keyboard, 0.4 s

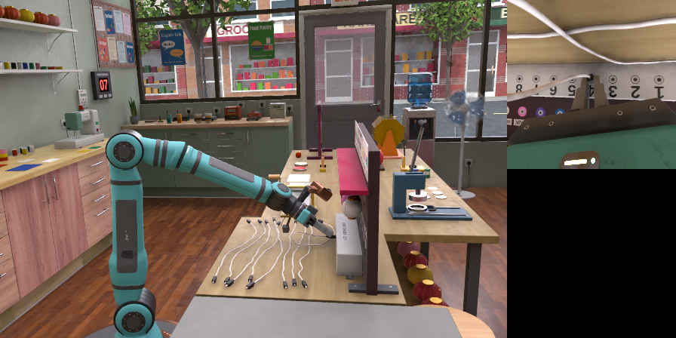R 243 564 1449, 79 56 -25, 16 21 96, 10. Camera 611, -1 22 98, 100 4 0

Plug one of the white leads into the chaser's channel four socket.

> a2 z12
